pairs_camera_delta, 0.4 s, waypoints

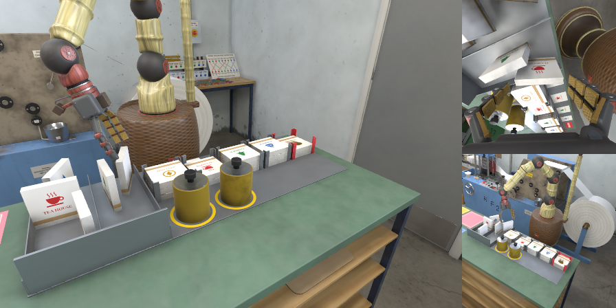R -336 -15 770, 32 82 48, -24 -43 87, 128. Base. Camera 456, 1 -90 -43

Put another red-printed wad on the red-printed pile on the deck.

position x=-1 y=+21 z=+10 rotation rx=+0.1 ry=-0.1 rz=+0.1 grip=-36 | base forward=+0 left=+0 turn_left=+0.0
